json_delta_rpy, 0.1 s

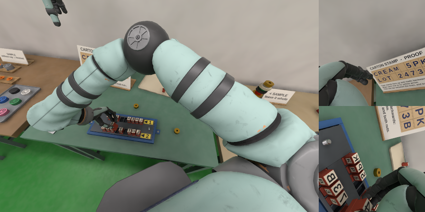R 394 55 85, -35 -32 -88, 84 -53 -14, 13, tips 13 25 104, 19 51 106, 5 52 105. L 541 66 414, 0 0 -100, -100 0 0, 81, tips 13 10 103, 20 -89 104, 5 -89 105. Base. Head -23 47. Camera 134 -30 505, 53 -27 -81, -38 -92 5

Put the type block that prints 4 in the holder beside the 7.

{"right": {"grip": 0.00, "index": {"index_x": 0.1, "index_y": -1.4, "index_z": -0.8}}}
